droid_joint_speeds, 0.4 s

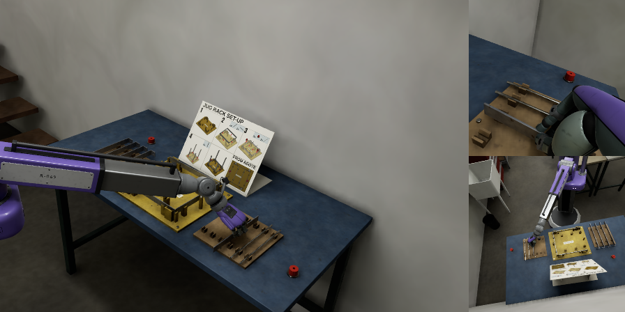R joints 13 76 230 -29 -40 80, 852 -222 37, 37 15 -92, 37 -93 0, 0, tips 16 41 121, 23 53 121, 5 54 122, -13 53 119, -27 53 107. Torso joints 698. Base. Camera 113 -1299 1105, 46 73 -50, 87 -49 9

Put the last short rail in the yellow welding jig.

[-0.16, 0.12, -0.076, -0.04, -0.17, 0.10, 1.00, 0.000, 0.000, 0.000, 0.000, 0.000, 0.000, 0.000, 0.000, 0.000, 0.000, 0.000, 0.000, 0.000, 0.000, 0.000, 0.000, 0.000, 0.000, 0.000]
